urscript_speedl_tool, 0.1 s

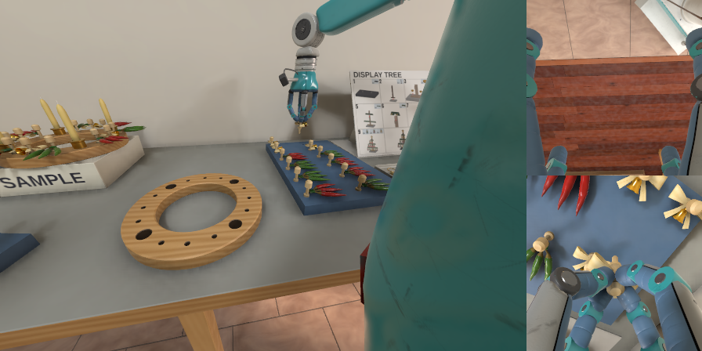R 119 105 575, 1 100 0, 7 0 100, 8, tips 0 -9 123, 11 0 123, 0 12 123, -11 0 123. L -390 -103 -230, 0 100 0, 61 0 80, 126, tips 0 73 123, 73 0 123, 0 -73 123, -73 0 123. Base. Head -53 29. Camera 236, 0 48 88, 100 0 0

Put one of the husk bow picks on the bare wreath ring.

speedl(in_tool([0.105, -0.248, -0.007, -0.01, 0.00, 0.04]), a=5) # right
rq_move(255) # right
set_thumb([0.000, 0.000, 0.000]) # right
set_index([0.000, 0.000, 0.000]) # right
set_middle([0.000, 0.000, 0.000]) # right
set_ring([0.000, 0.000, 0.000]) # right
speedl(in_tool([0.000, 0.000, 0.000, 0.00, 0.00, 0.00]), a=5) # left
rq_move(0) # left
set_thumb([0.000, 0.000, 0.000]) # left
set_index([0.000, 0.000, 0.000]) # left
set_middle([0.000, 0.000, 0.000]) # left
set_ring([0.000, 0.000, 0.000]) # left
set_base([0.000, 0.000, 0.00])
set_head([0.00, 0.00])
